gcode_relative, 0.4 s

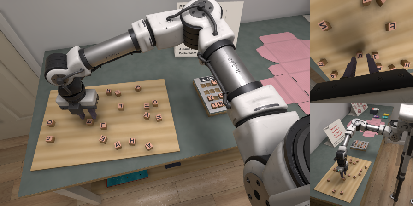R 612 363 67, -1 0 -100, -23 -97 1, 31. Base. Camera 244 208 612, 55 -13 -83, -24 -97 0

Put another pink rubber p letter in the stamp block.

G91 G1 X-0.5 Y4.2 Z-6.9 A-0.4 B-0.4 C-0.5 S30.7
